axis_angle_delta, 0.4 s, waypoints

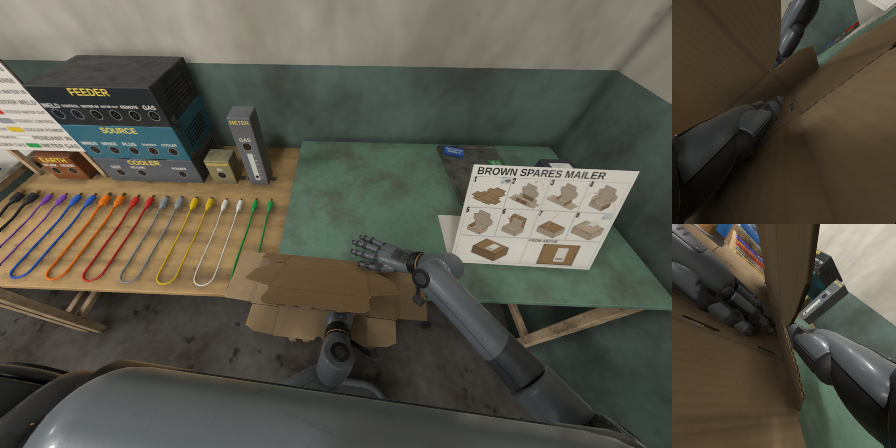R 488 -82 776, 22 18 -96, 43 86 26, 28, tips 60 102 74, 33 140 100, 6 153 101, -22 144 97. L 385 8 727, 45 1 -89, -89 -3 -45, 28, tips 58 -103 74, 33 -142 97, 6 -153 101, -22 -144 97. Base. Camera 122 9 1462, 60 7 -80, 12 -99 0

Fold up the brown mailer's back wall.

right position: -0.1 0.0 -0.2; rotation: -0.32 -0.72 0.61 0.3; gripper: 2.8; thumb: 0.1 0.0 0.1; index: 0.0 0.2 -0.3; ring: 0.0 0.0 0.0
left position: 0.0 0.1 -0.8; rotation: 0.14 0.99 -0.02 2.3; gripper: 2.4; thumb: 0.0 -0.1 0.0; index: -0.1 0.3 0.3; middle: 0.0 0.3 0.4; ring: 0.0 0.4 0.3
base: 0.0 0.0 0.0
